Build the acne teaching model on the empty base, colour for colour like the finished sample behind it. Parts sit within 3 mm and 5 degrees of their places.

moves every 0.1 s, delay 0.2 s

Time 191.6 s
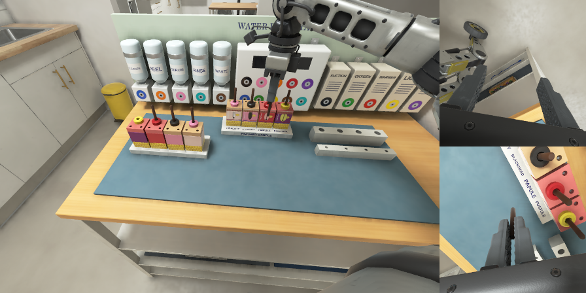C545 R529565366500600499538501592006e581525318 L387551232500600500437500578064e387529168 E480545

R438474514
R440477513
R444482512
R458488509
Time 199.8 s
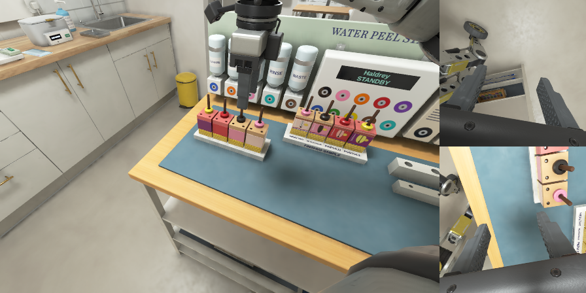C545 R514551336500600500538500592059e581514316 L387551232500600500437500578064e387529168 E480545

hold
hold
hold
hold
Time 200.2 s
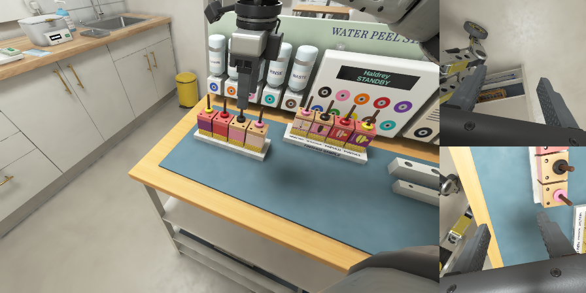C545 R514551336500600500538500592059e581514316 L387551232500600500437500578064e387529168 E480545

done
